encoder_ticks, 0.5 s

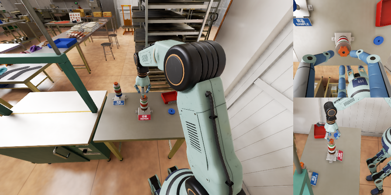R joints -3 25 83 0 64 141, 536 26 233, -1 1 -100, -75 -66 0, 47, tips 0 -32 146, 27 15 146, -27 16 147. Torso joints 268. Base. Camera 48 182 718, 65 -24 -72, -35 -94 0
2018,2338,2987,2047,2777,3654,47,0,-32,146,27,15,146,-27,16,147,268,0,0,2048

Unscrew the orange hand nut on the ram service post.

2023,2353,2995,2048,2754,3660,36,0,-26,147,23,14,146,-22,13,147,268,0,0,2048
